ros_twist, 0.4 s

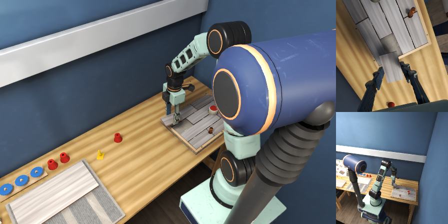R 483 -71 112, 0 0 -100, -100 7 0, 56. Base. Camera -151 418 975, 56 -41 -72, -56 -83 4

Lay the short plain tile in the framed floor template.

twist: {linear: {x: -0.043, y: -0.131, z: -0.096}, angular: {x: -0.01, y: 0.00, z: 0.41}}
gripper: {position: 0.046}
cmd_vel: {linear: {x: 0.000, y: 0.000}, angular: {z: 0.000}}
